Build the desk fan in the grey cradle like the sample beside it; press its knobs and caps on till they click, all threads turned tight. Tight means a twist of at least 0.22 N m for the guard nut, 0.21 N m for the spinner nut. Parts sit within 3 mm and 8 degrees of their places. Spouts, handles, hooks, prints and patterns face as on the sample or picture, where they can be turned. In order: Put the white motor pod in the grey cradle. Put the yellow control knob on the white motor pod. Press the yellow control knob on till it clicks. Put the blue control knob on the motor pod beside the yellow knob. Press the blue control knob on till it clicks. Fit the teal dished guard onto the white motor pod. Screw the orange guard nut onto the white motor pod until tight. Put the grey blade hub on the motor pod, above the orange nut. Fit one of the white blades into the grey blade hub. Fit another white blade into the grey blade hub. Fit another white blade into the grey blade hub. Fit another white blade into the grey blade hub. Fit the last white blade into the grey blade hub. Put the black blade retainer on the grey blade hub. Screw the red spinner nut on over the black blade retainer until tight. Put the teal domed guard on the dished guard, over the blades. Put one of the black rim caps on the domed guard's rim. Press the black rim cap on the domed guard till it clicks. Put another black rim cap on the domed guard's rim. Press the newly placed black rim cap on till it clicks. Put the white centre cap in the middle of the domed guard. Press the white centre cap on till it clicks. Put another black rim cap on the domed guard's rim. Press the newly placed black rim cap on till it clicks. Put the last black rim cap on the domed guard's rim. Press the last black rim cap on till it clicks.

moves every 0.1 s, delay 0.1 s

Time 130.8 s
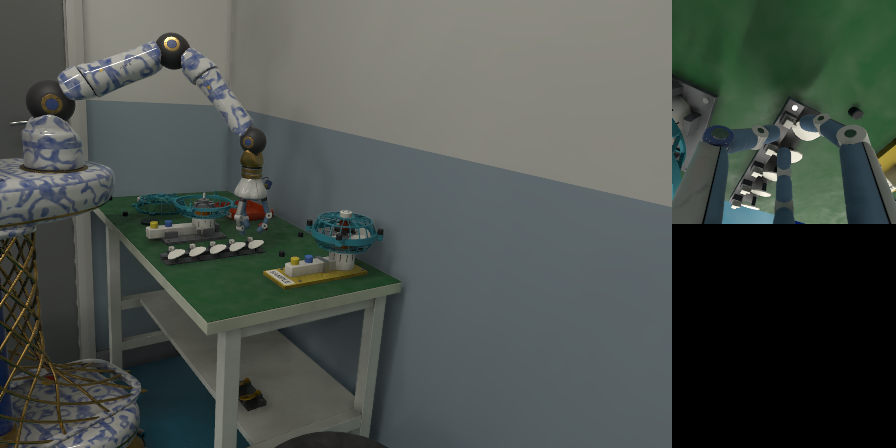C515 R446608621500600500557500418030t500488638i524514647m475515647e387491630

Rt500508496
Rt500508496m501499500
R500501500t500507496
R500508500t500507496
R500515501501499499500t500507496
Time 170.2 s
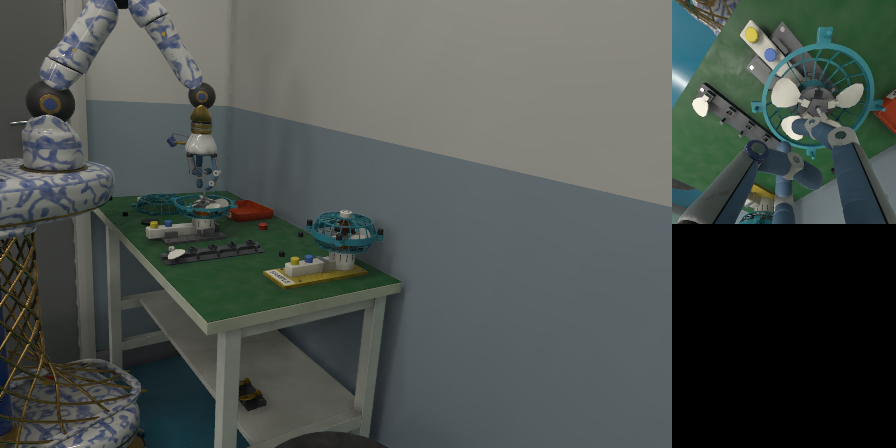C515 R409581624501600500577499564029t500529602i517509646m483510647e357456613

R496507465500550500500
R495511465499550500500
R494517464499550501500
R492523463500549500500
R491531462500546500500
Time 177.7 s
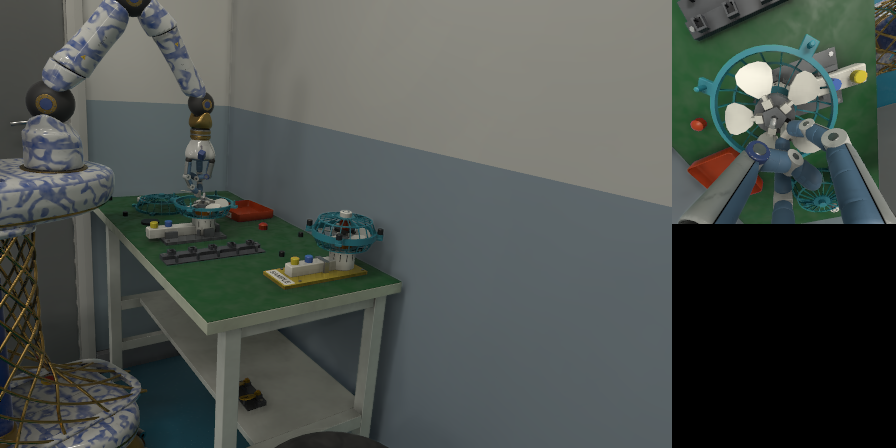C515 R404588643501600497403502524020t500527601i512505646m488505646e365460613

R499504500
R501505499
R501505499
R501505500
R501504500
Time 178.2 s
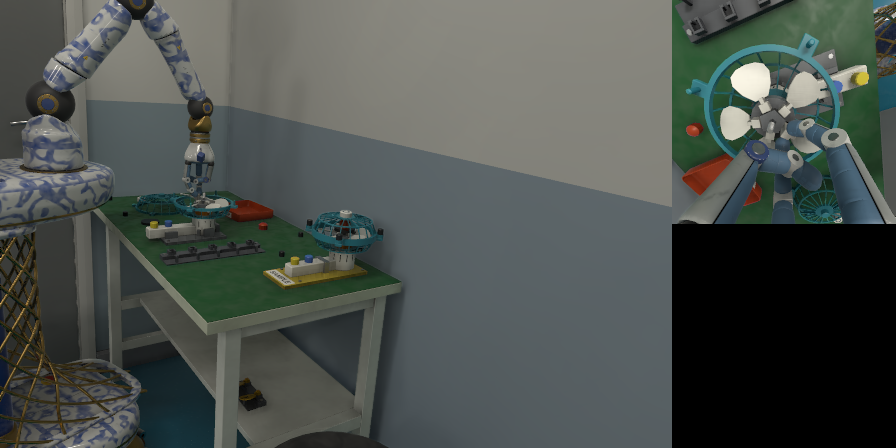C515 R404591643502600494403503524020t500527601i512505646m488505646e367462616

R500504500
R500505500
R500505500
R500505500
R499505500
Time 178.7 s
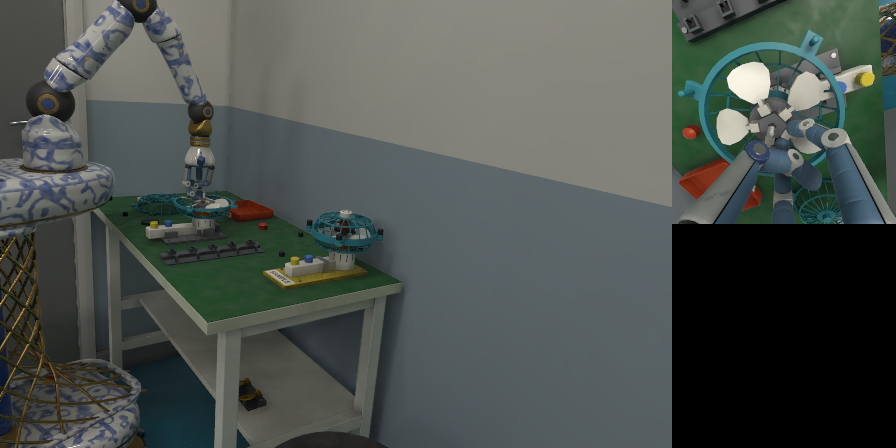C515 R404593643502600494403503524020t500527601i512505646m488505646e368463617

R500504500
hold
R500500500t500500498m504499499
hold
R500500500
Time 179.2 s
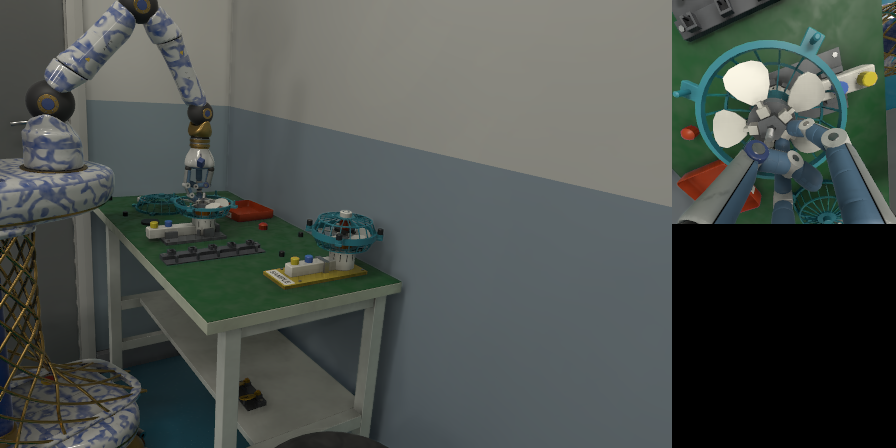C515 R404594643502600494403503524020t500528600i512505646m488505646e369464617

Rt500500501
Rt500500501
Rt500499498
R500500500500502499500
R501500500500506499500
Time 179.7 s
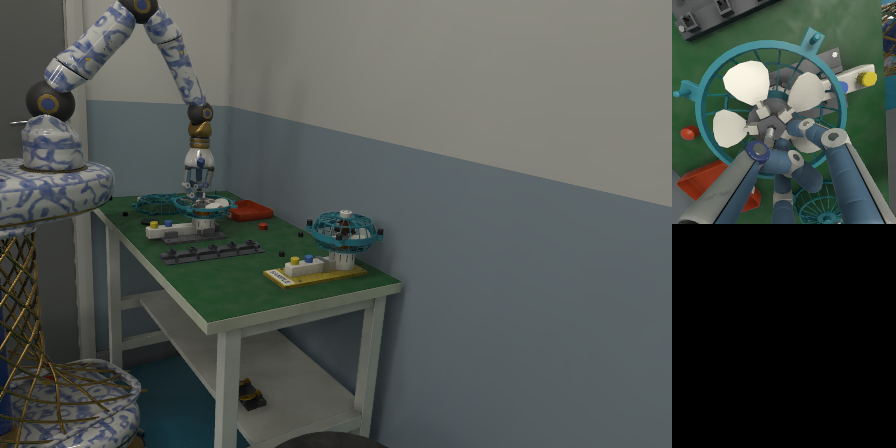C515 R404594643502600494403503524019t500527599i512505646m488505646e369464617

R501500501500507500500
R501501500500505500500
R500501500
hold
hold
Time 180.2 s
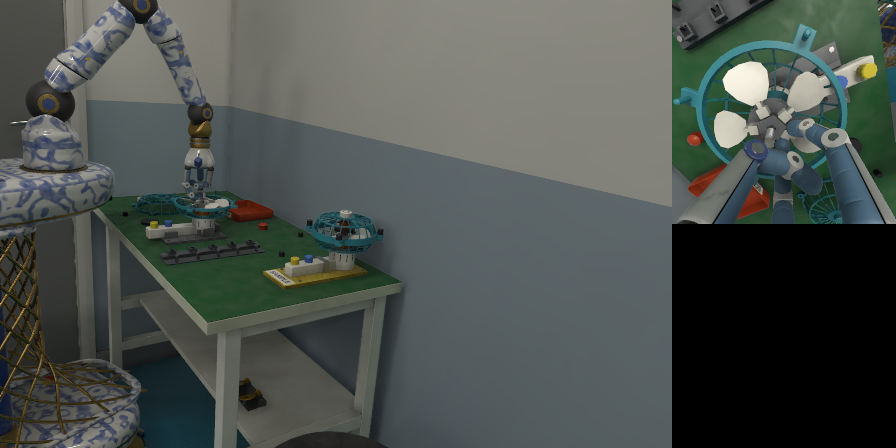C515 R404594643502600494405504532019t500527598i512505646m488505646e368464618

Rt500501502i499500499m501500499
Rt500501501i504502500m496502500
Rt500500499
Ri503503500m496502500
Ri503502500m496502500
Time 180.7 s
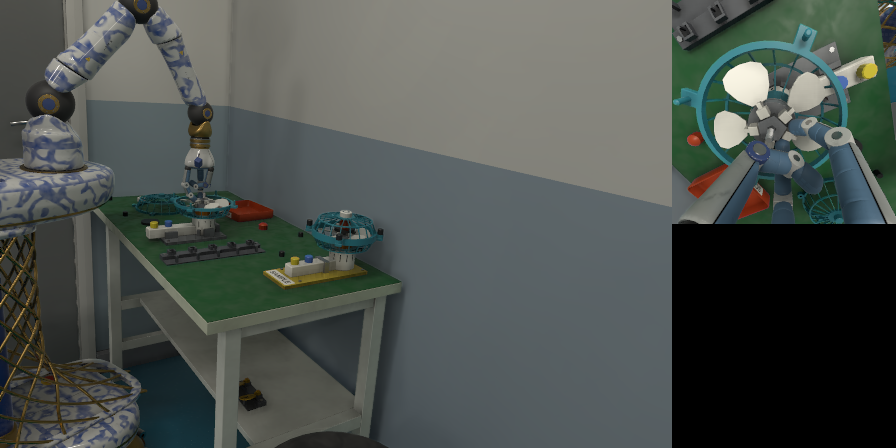C515 R404594643502600494405504532024t500527598i516507646m485506646e368464618

Ri502501500m496503500
Ri501500500m495503501
Rt500500501m496503502
Rm498502502
Rt500501501m501500501
Rt500501502m503498501
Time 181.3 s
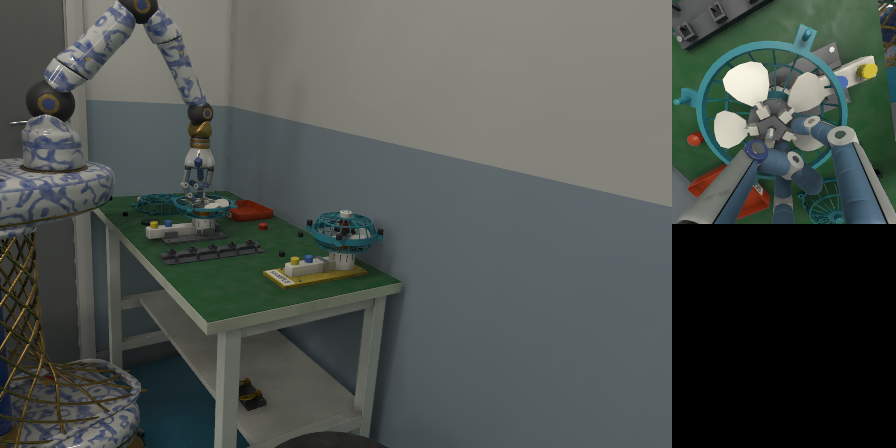C515 R404594643502600494405504532028t500527598i517508646m482509646e368464618

Rt500501502m503498500
Rt500501502m503497500
Rt500501502
R500497499501500500500m499499500
R500487499503500501500t500500501m497501501
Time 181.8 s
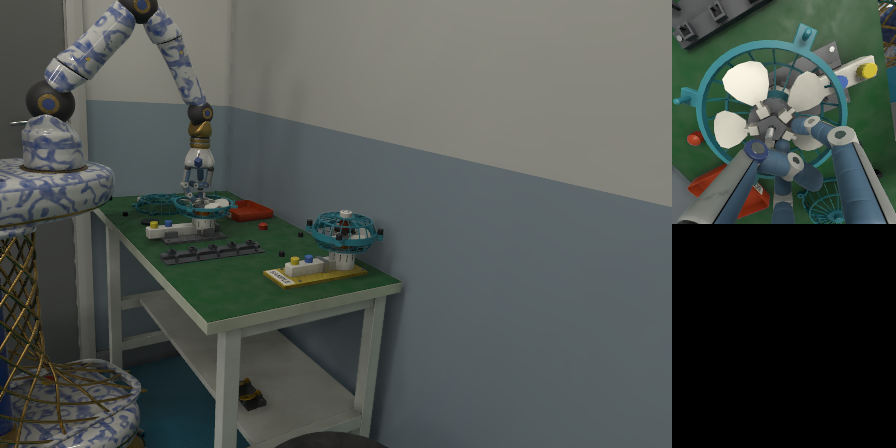C515 R404594643502600494405504532026t500529602i517508646m486506646e368463618

R500478499505500502500m497503500
R500474499504500502500i499501500m499503500
R501477500502500501500
R500488501
R500497500m500501500
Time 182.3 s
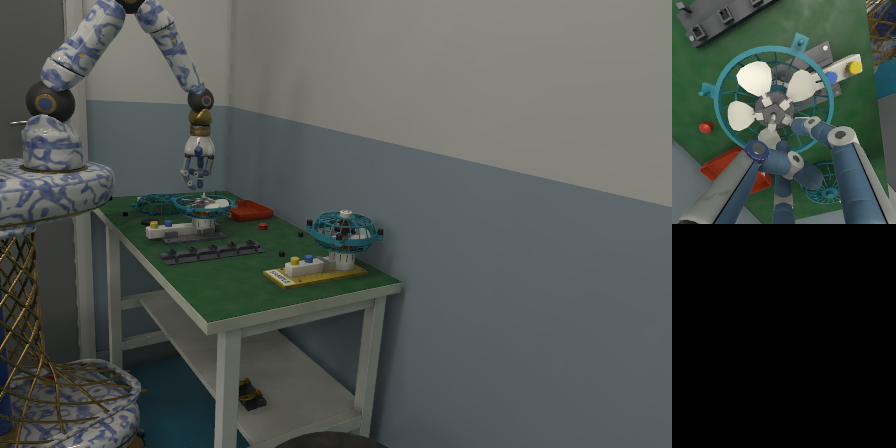C515 R404584643500600500405500532028t500529602i517509646m483509646e363458611

hold
hold
R493499505500502500500t500481528
R485497510500504500500t500456541i505503500m496503500
R474496515500508500500t500448535i509506500m491506500
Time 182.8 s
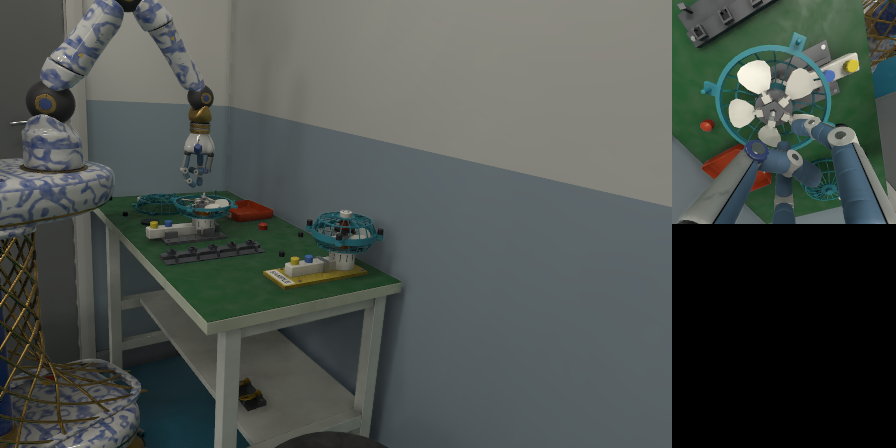C515 R402583645500600500406500534022t500519620i517509646m483509646e361457612

R464495519500512500500t500456517i513508500m487508500
R456495521500514500500t500470505i515509500m484509500
R452496520500516500500
R451504518501516501500t500492500
R453515515501514501500
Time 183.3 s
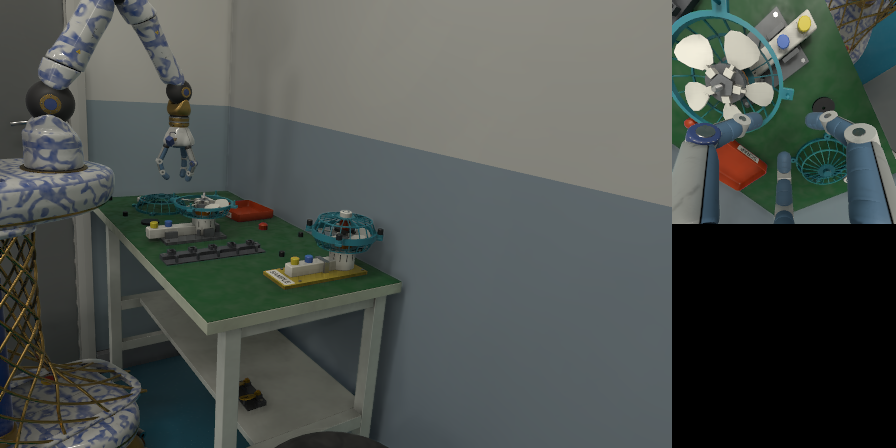C515 R383581655501600500416501554060t500462646i533519646m467519647e351453617

R462529511500510501500
R471541507500507501500
R480548504500505501500
R487548503500503500500
R491540502501502500500
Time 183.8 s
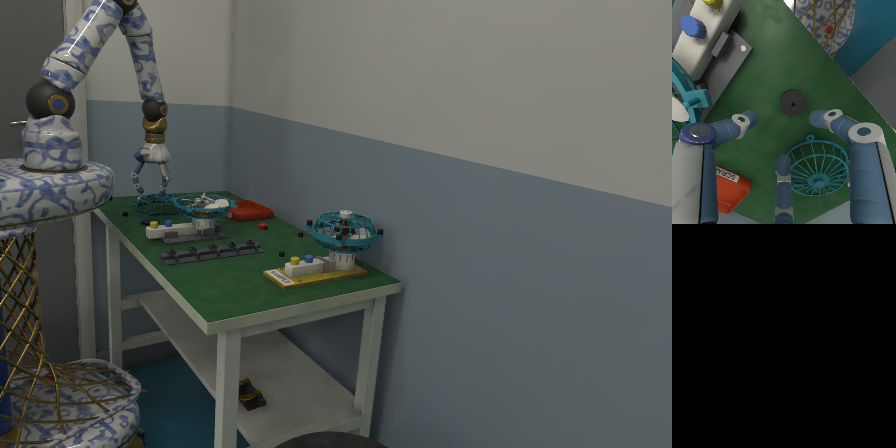C515 R364601661500600500427500569066t500459646i535520646m464521646e353463638

R493531501
R495520500500501500500
R497512500
R499505500
hold
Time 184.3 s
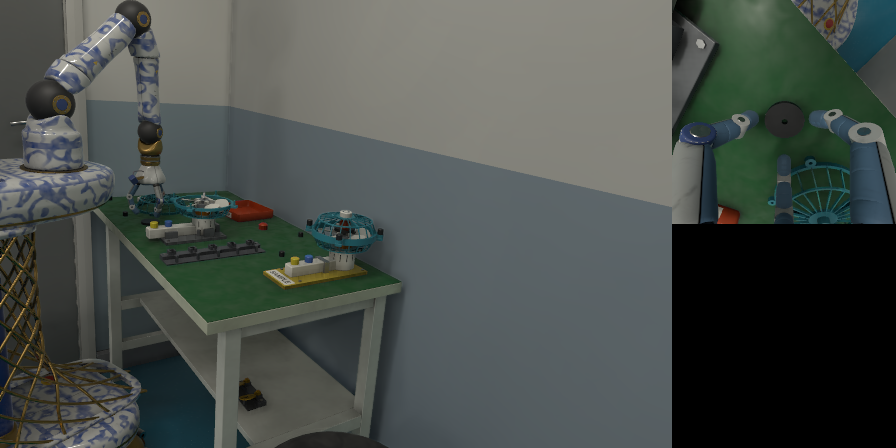C515 R361614662500600500429500570066t500459646i535520646m464521646e354471648

hold
R500500500
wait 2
R500507500
R499513500501500499500
R500513500
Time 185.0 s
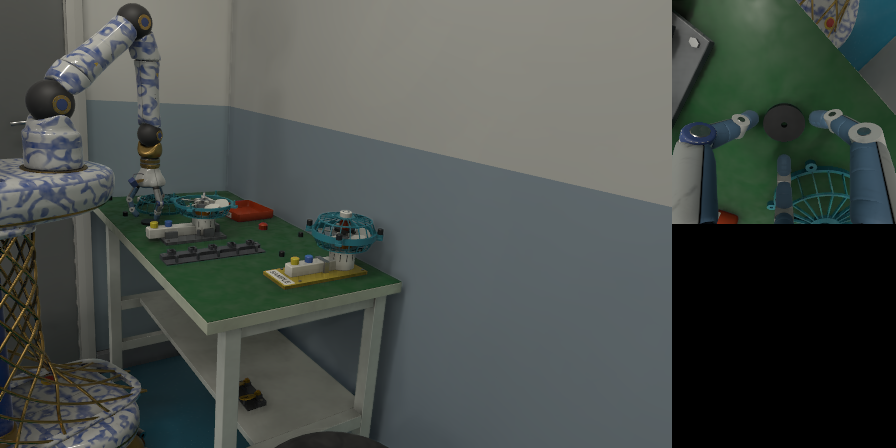C515 R361617662500600501429500570066t500459646i535520646m464521646e354474650

R500510499500500500500
R500507500
R500504501
R500502500
hold
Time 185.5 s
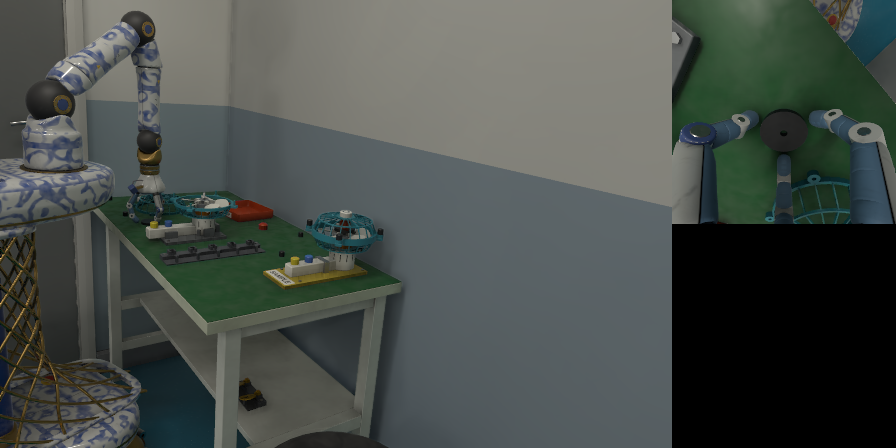C515 R360621662500600501429500570066t500459646i535520646m464521646e355477653

Ri500500501
Rm501499500
Rt500502500i499499501m502499500
Rt500508500i494496500m507496500
Rt500512500i490494500m510494500
Rt500512500i490494500m510494500
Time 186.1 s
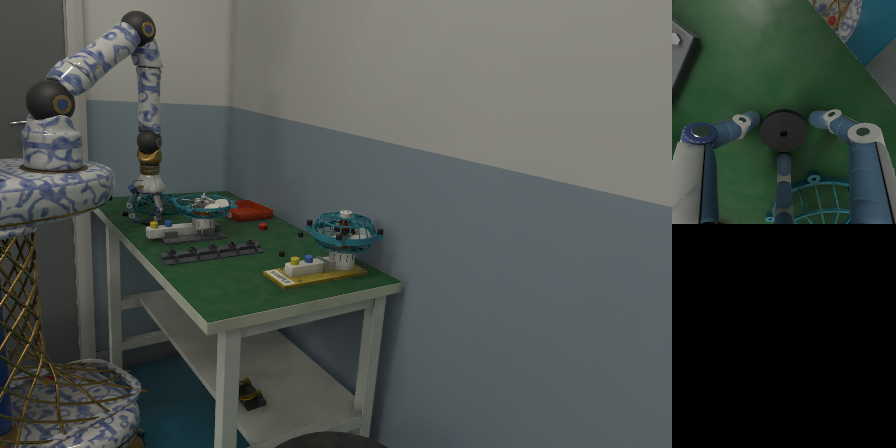C515 R360621662500600500429500570062t500462646i535520646m466520646e356477653

Rt500505500i490494500m503498500
Rt500502499i497498499m504498499
Rt500504498i493496497m508495497
Rt500505498
Rm507496498
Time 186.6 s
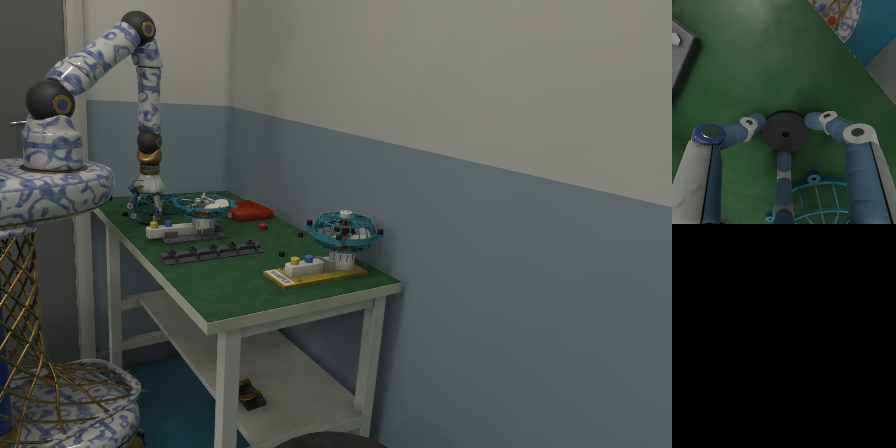C515 R360621662500600501429500570051t500468647i531518646m471517646e356477652

hold
hold
R500495500
R500489500
R500480500
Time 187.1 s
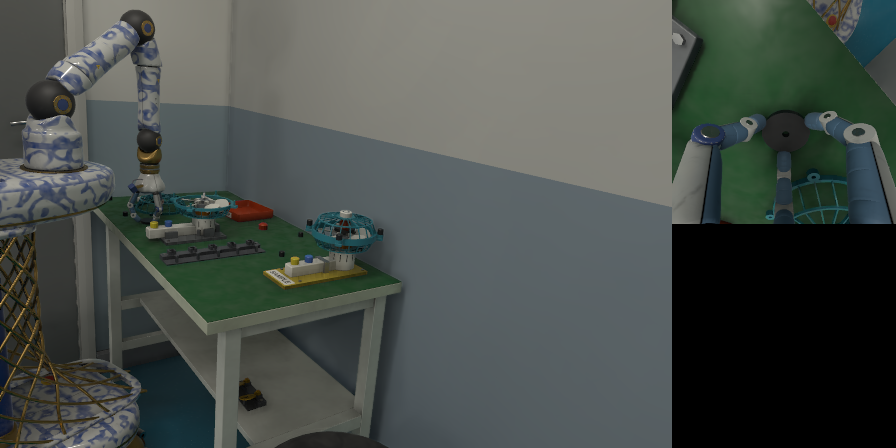C515 R361619662500600500429500570051t500468647i531518646m471517646e355476652

R501472500
R504463499
R509455498
R518451496
R529452494500499500500
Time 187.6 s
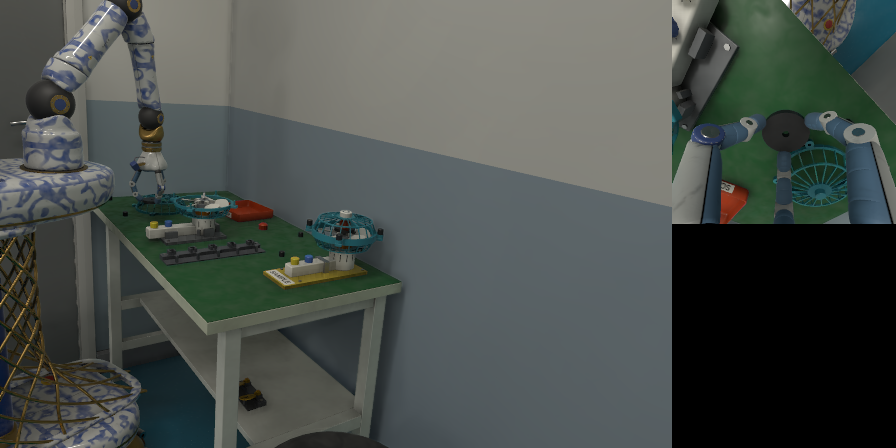C515 R363600661501600501429500570051t500468647i531518646m471517646e351462637

R538457491
R544464488499498501500
R550476485499497501500
R553488482
R550499479500498500500
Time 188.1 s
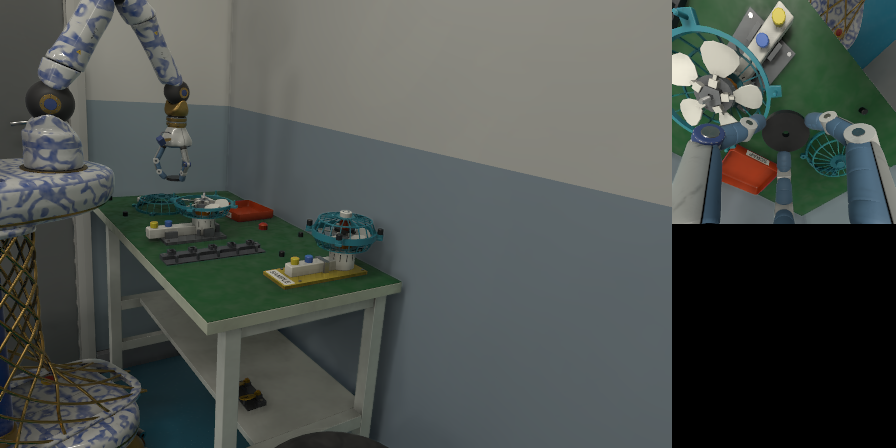C515 R389580653500600501426499567051t500468647i531518646m471517646e354454615

R545506479
R536509482500498499500
R527508485
R518505489
R511503493
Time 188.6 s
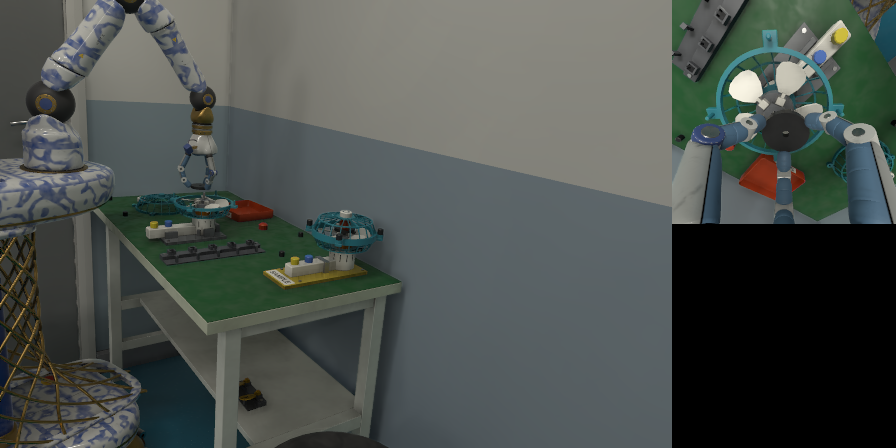C515 R406584643500600501424499565051t500468647i531518646m471517646e363458611

R506501496
hold
hold
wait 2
R500501500
R501503500
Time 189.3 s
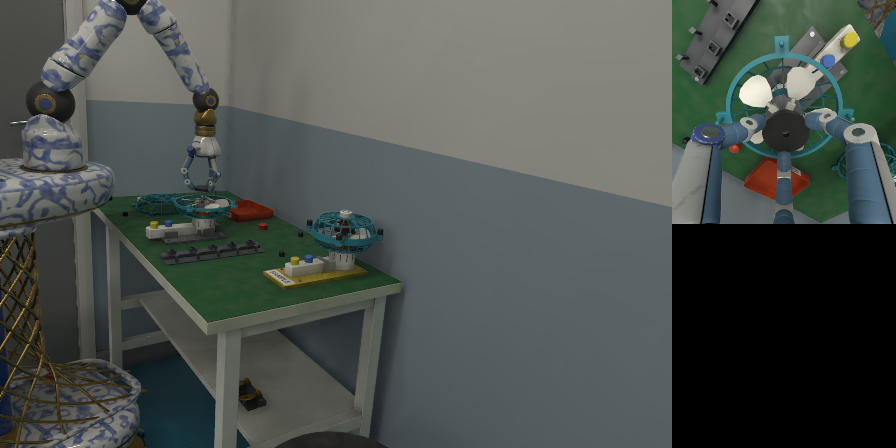C515 R408584642500600501424500565051t500468647i531518646m471517646e365459610

R501504500
R501505500
R500505500
R500505500
R500504500
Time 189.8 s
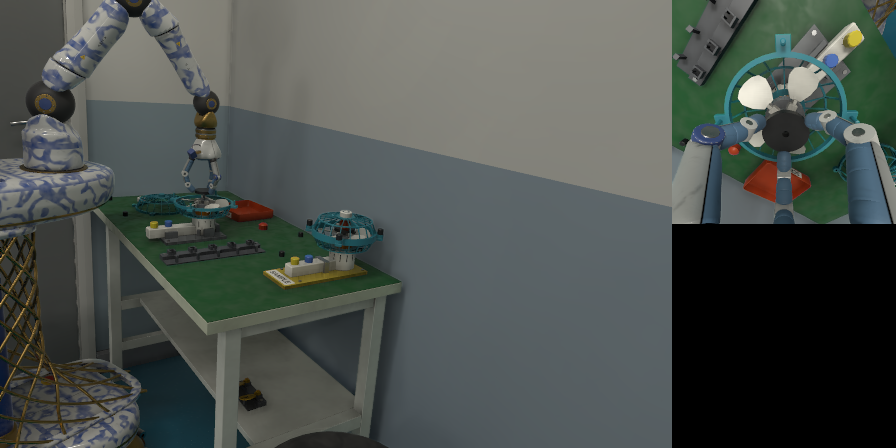C515 R409587642500600501424500565051t500468647i531518646m471517646e367461611

R500504500
R500505500
R500505500
R500504500
R500504500
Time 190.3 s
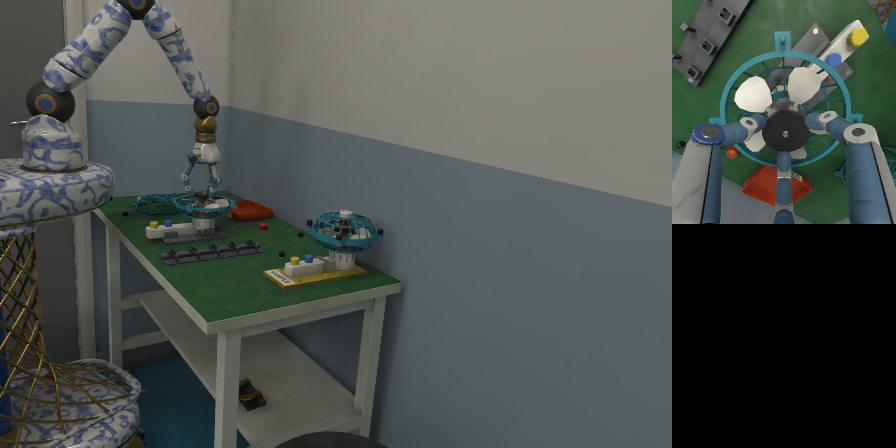C515 R409590642500600501424500565051t500468647i531518646m471517646e369462612

R500505500
R500505500
R500504500
R500504500
R500504500
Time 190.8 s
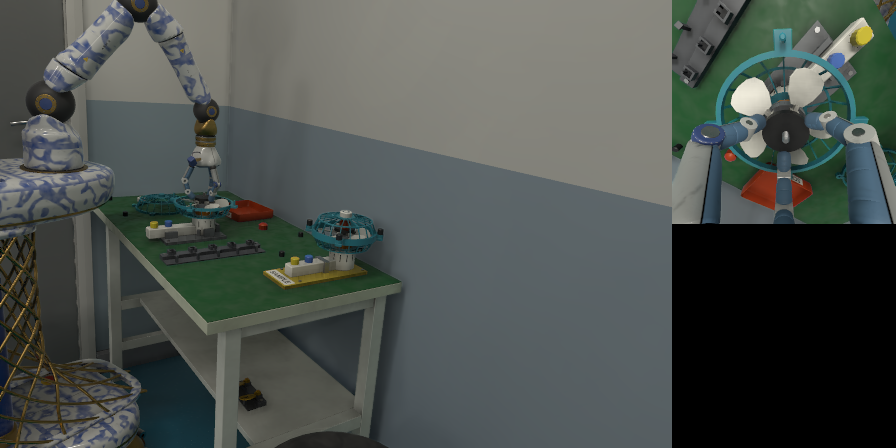C515 R409592642500600501424500565051t500468647i531518646m471517646e370463613

R500500500
Ri493497499
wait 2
R500500500
hold
Rt500504499i494497499m506497498
Rt500502499i497499499m503499499
Rt500499500i501500500m499500500
Rt500499500i501501500m499500500
Rt500498500i502501500m499501500
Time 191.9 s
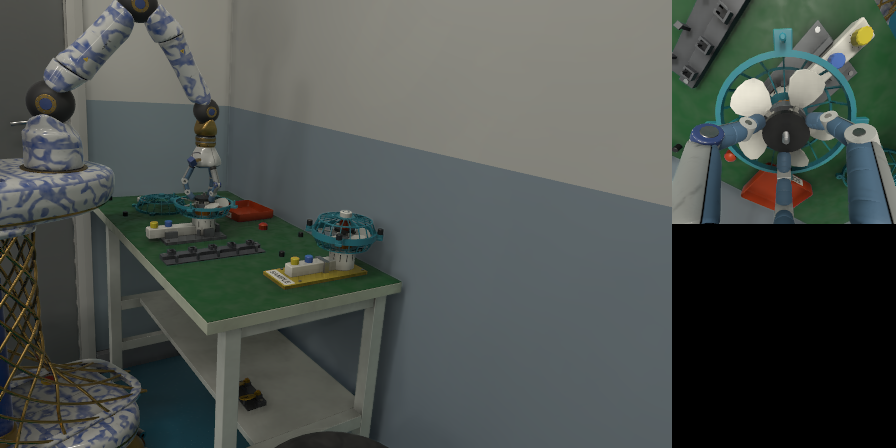C515 R409592642500600501424500565053t500467646i532518646m470517646e370463613

Rt500498500i502501500m498501500
Rt500496500i503502500m497502500
Rt500496500i502501500
Rt500496500i500500501
Rt500498500i499500500
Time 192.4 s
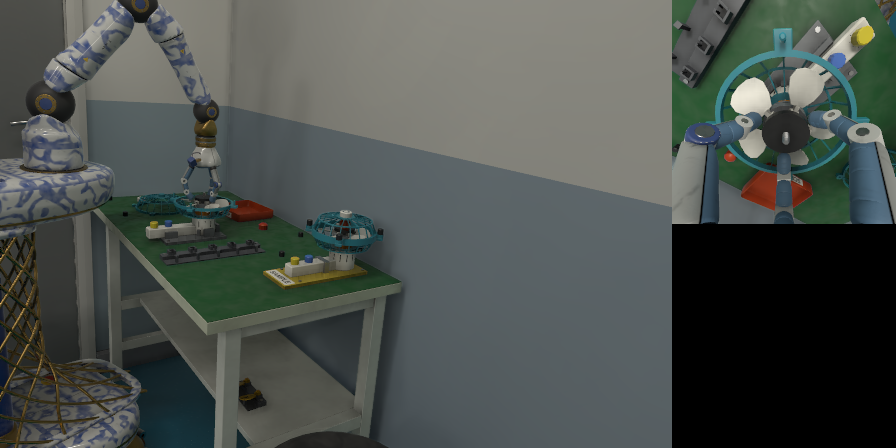C515 R409592642500600501424500565062t500461647i534520647m466519646e370463613

R500499500
R500492500
R501484501
R507479506
R517477513
R529483523499499500500
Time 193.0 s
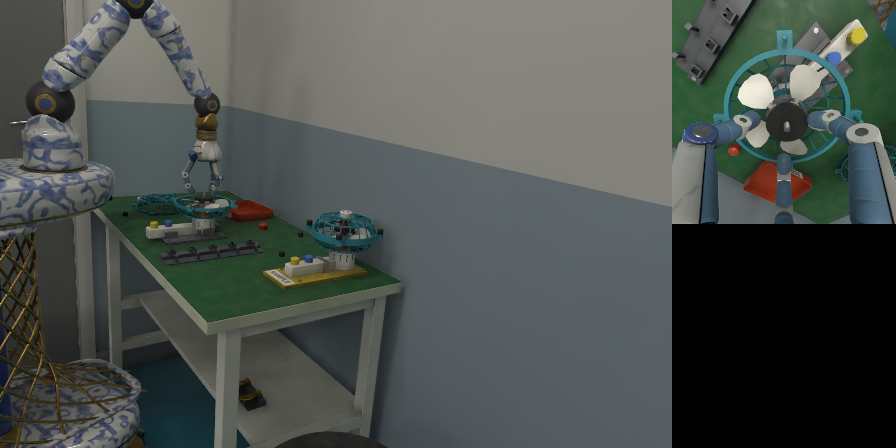C515 R411585644501600501424500566062t500461647i533520646m466519646e367461611

R539493531
R544504534500499500500
R544512534
R540523532
R537533530
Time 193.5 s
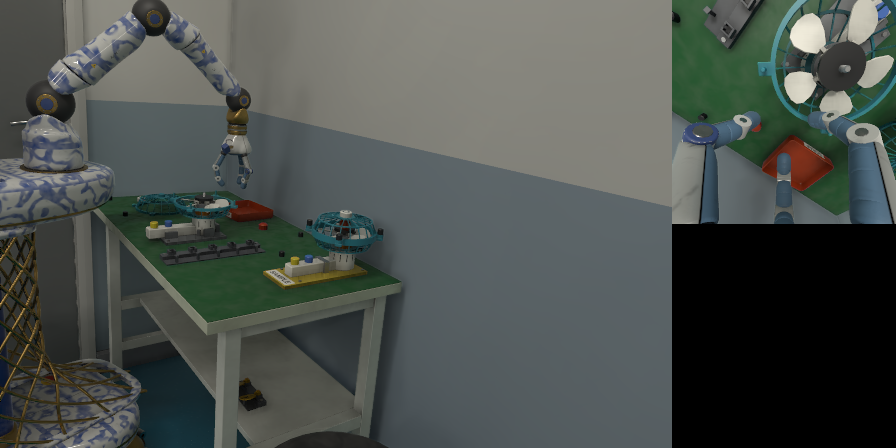C515 R433585660500600500423500564062t500461647i533520646m466519646e382478621

R532540525501499499500
R526545519
R519541515
R514534511
R510524507
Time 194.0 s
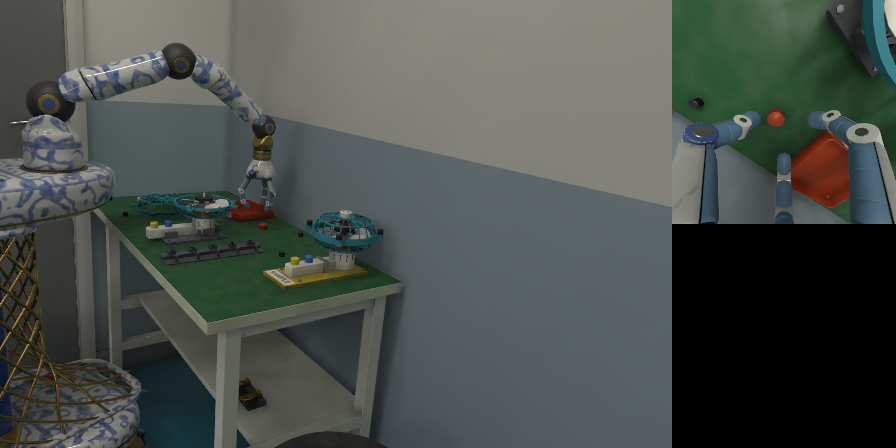C515 R448606671499600500423499564062t500461647i533520646m466519646e393503629

R506515505
R503507503
hold
hold
hold
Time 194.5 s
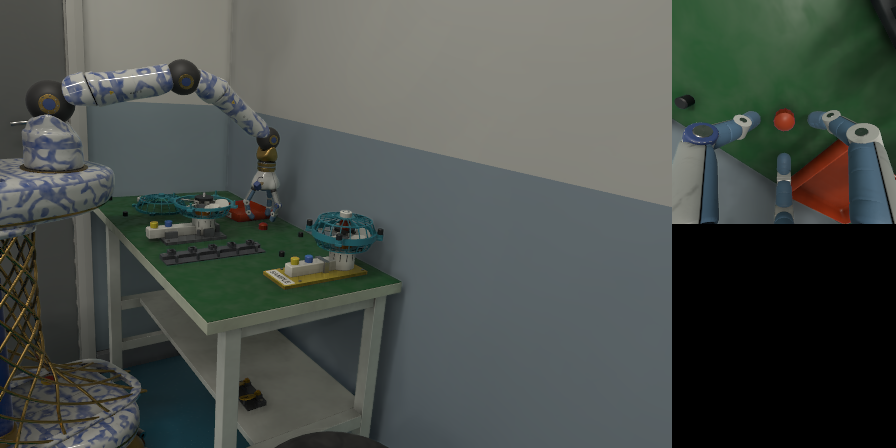C515 R450612672500600500423500564062t500461647i533520646m466519646e394507631

hold
R500510500t500504500i497498500m504498500
R499519500t500505500i496497500
R499519500t500505500m504498500
R500512499t500505500i496497500m504498500
R500506499t500504499i495497499m506497499
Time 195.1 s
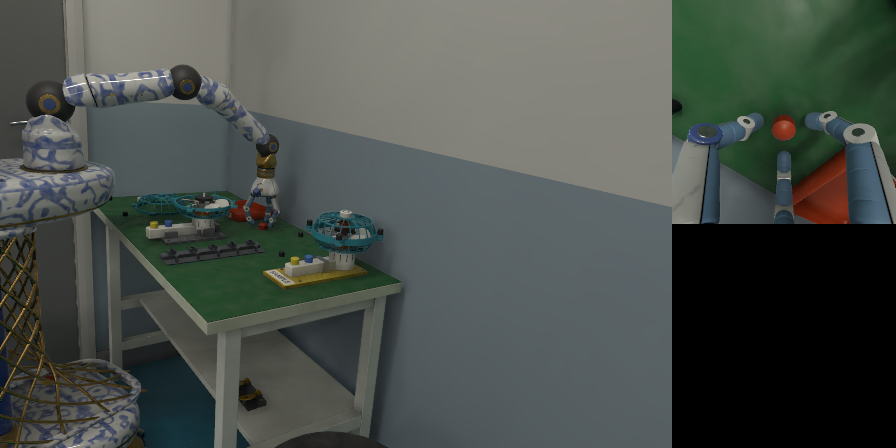C515 R450619672500600500423500564052t500466646i530517646m470517646e395512632

Rt500516495i479488492m521488492
Rt500502500i498499500m502498500
Rt500496502i505503502m495503502
Rt500492503i510506504m490506504
Rt500502501i499499502m501499502
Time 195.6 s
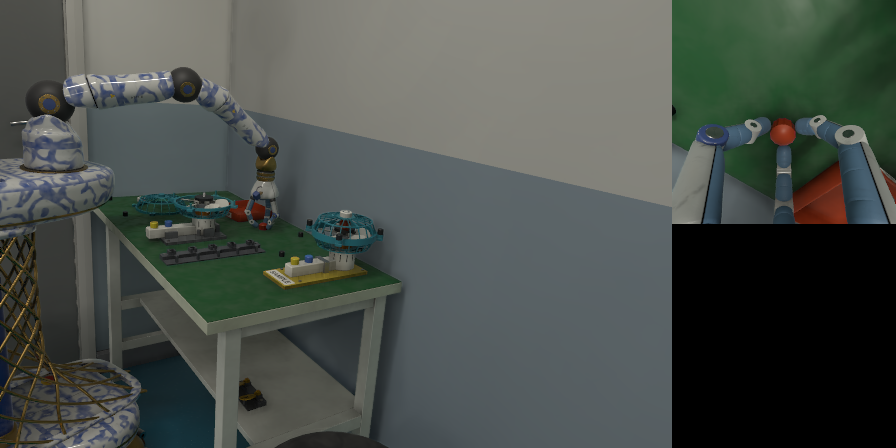C515 R450620672500600500423500564041t500471646i524514646m476514646e395512631

Rt500505500i496498500m504498500
Rt500506500i495497500m505497500
Rt500506500i495497500m505497500
Rt500505500i495497500m505497500
Rt500506500i495497500m505497500
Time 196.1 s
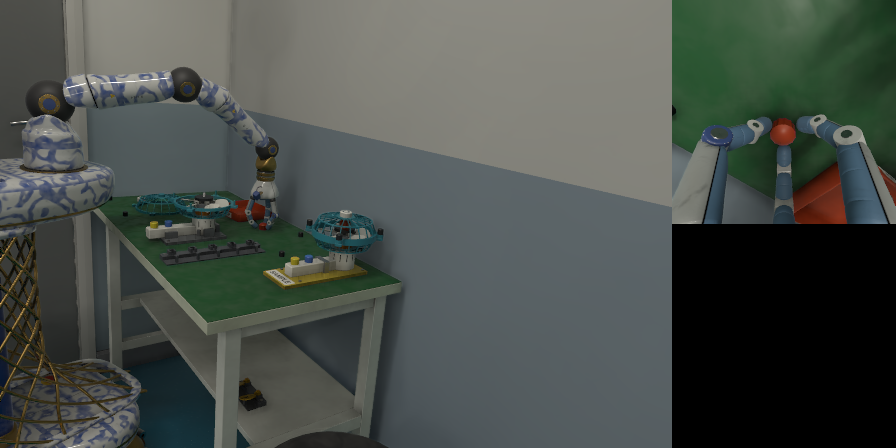C515 R450620672500600500423500564030t500478647i520512647m480512647e395512631

Rt500506500i495497500m505497500
Rt500505498i494496497m506496497
Rt500510495i485492492m515491492
Rt500516491i478487486m522487486
Rt500517491
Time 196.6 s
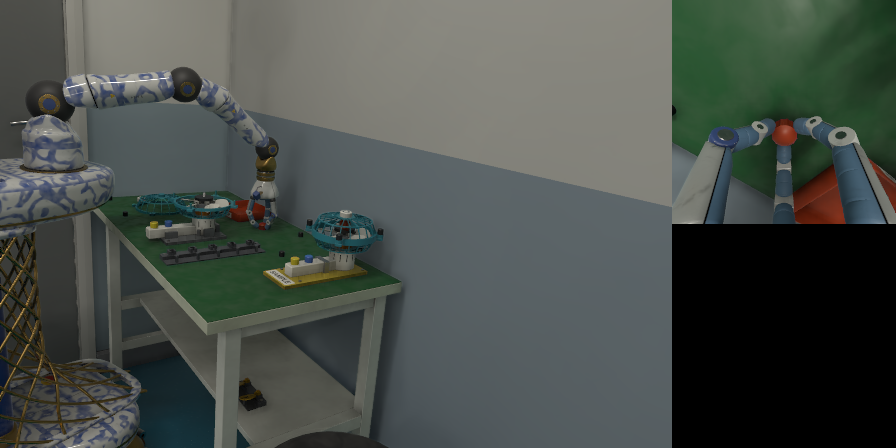C515 R450620672500600500423500564024t500481647i517510647m482510647e395512631

Rm522488487
hold
hold
R500491500
R499481500
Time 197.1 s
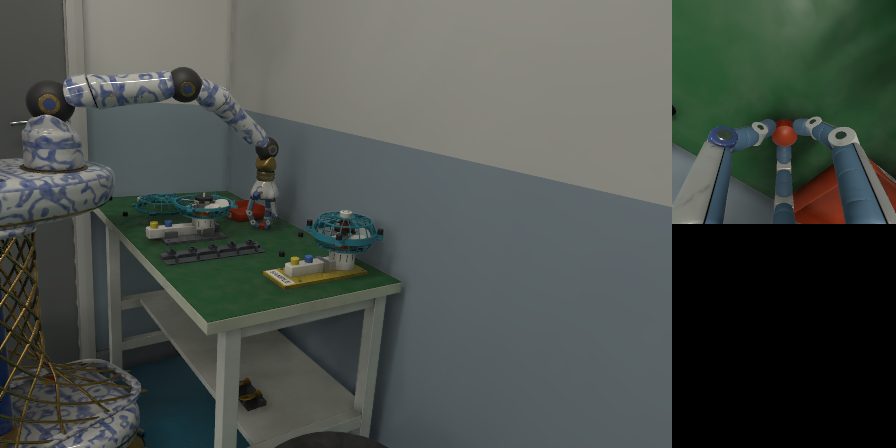C515 R450619672500600500423500564023t500481646i517510646m483510647e395512631

R496469497500497500500
R491460493500494500500
R483455486500489501500
R476454481500483501500
R471457477500478500500
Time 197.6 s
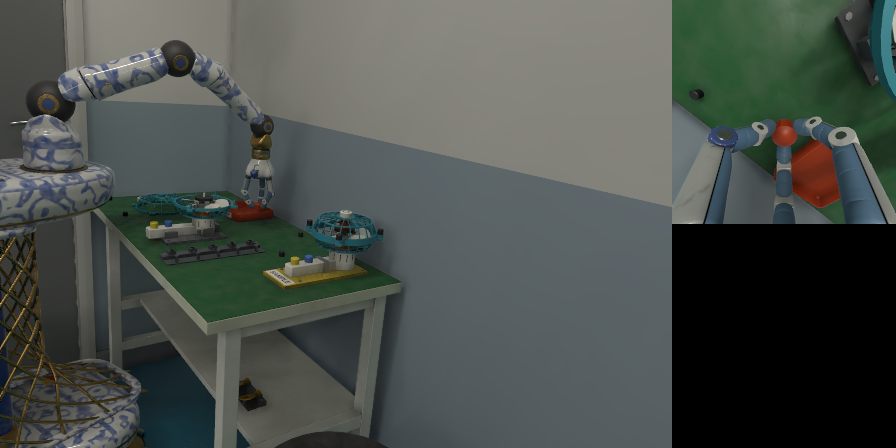C515 R443597667501600501413500550023t500481646i517510646m483510647e389490624

R468460474499474500500
R464467471499470501500
R460475469499466501500
R458486467499464501500
R458496467499466501500
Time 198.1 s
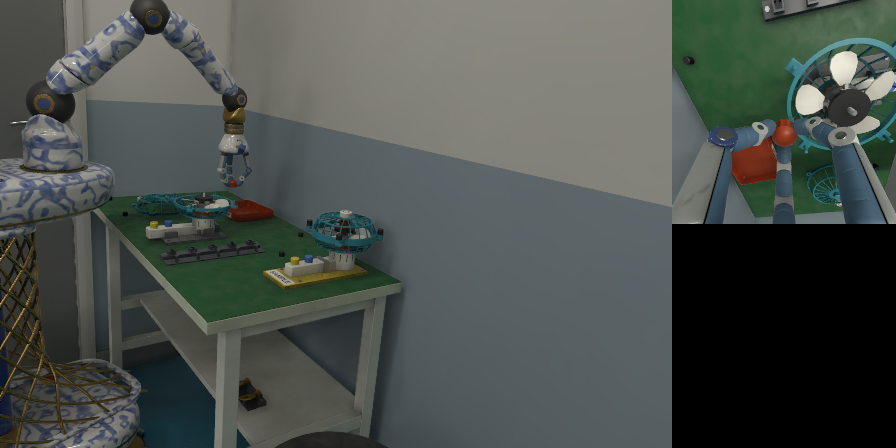C515 R422581652501600501400501494023t500481646i517510646m483510647e375467609

R465502472499472501500
R473505479500480502500
R482506486500487502500
R489504491500493501500
R495502496
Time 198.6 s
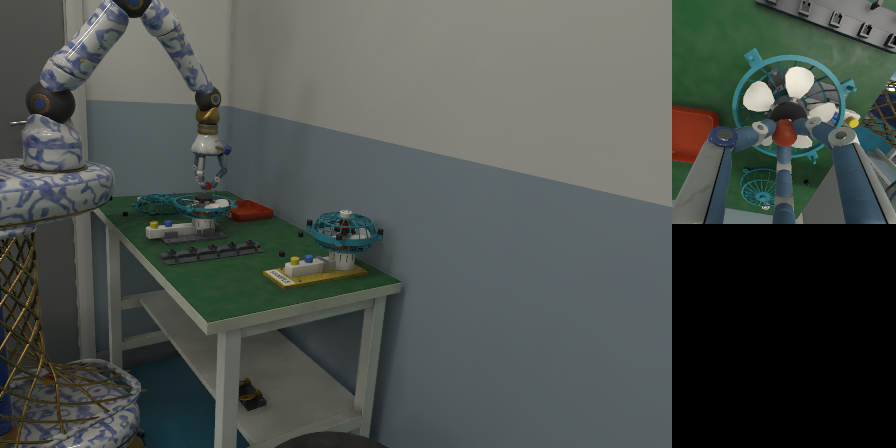C515 R409583642500600501408501462023t500481646i517510646m483510647e370461602

hold
hold
R500500500499500500500
hold
hold
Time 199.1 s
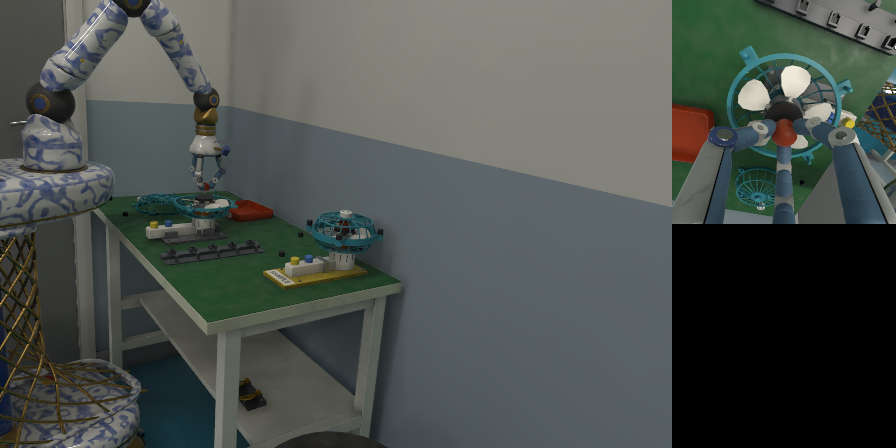C515 R408584642500600500408500461023t500481646i517510646m483510647e369461602

hold
R500501500
R500503500
R500504500
R500505500
R500505500
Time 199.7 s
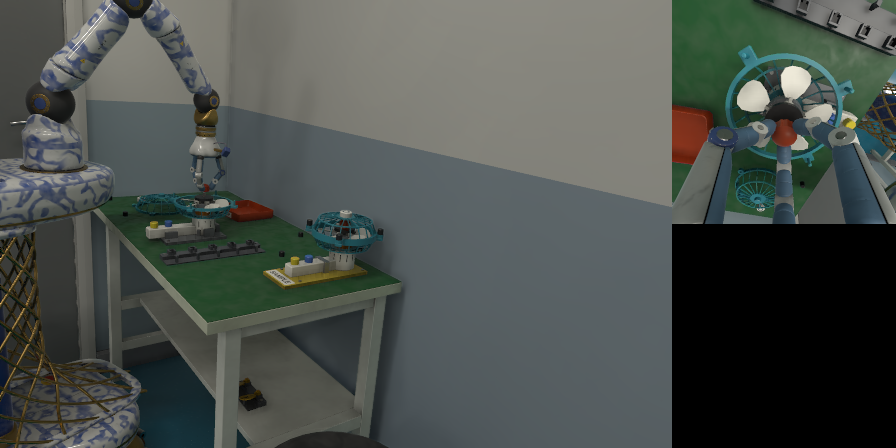C515 R409585642500600500408500461023t500481646i517510646m483510647e371462602

R500505500
R500505500
R500505500
R500504499
R500500500
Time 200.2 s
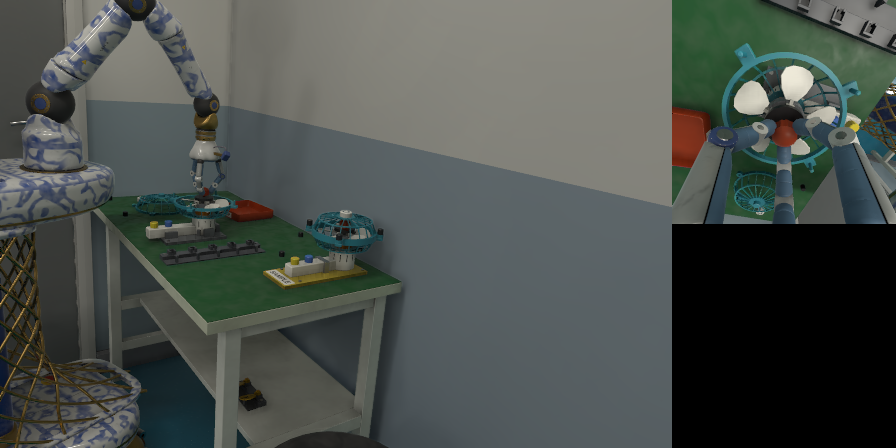C515 R408588642500600500408500461023t500481646i517510646m483510647e372463603

hold
hold
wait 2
R500500499
R500500499500503500500
R500500499500521500500
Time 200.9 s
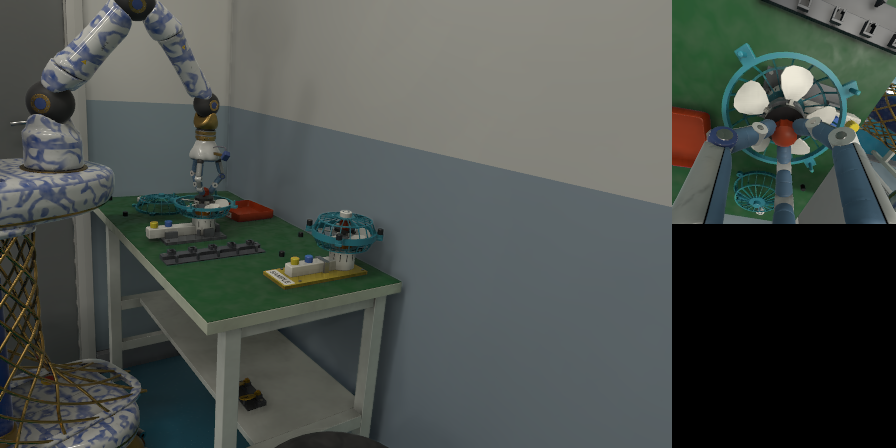C515 R408587642500600500408500461023t500481646i517510646m483510647e372463603

R500500499500541500500
R500500499500550500500
R500500499500552500500
R500500500500552500500
R500500499500552500500
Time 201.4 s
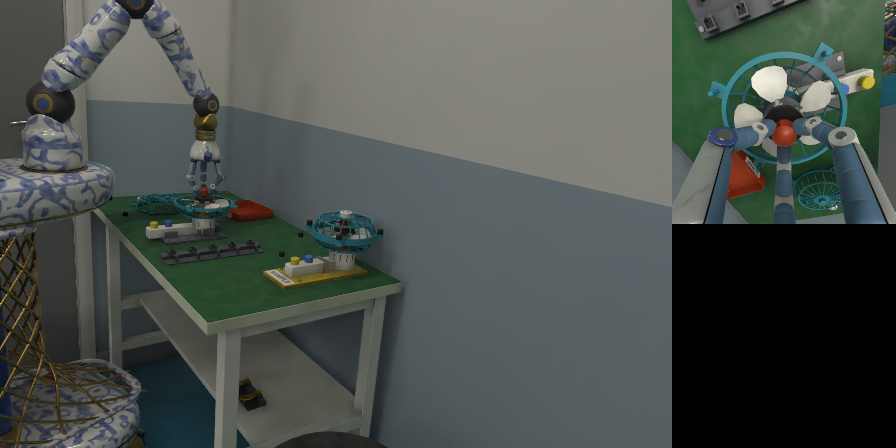C515 R408587642500600501405500530023t500481646i517510646m483510647e369461608

R501500499500551500500
R500500499500551500500
R500500500499551500500
R500500500499551501500
R500500500500551500500
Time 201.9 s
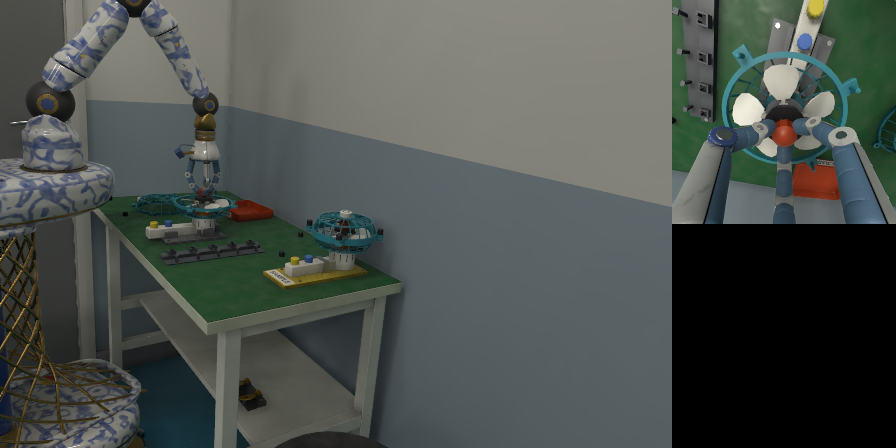C515 R408588642500600500473500596023t500481646i517510646m483510647e365460615

R500500499500552500500
R500500499500551500500
R500500500500551500500
R500500500500551500500
R500500500500551500500
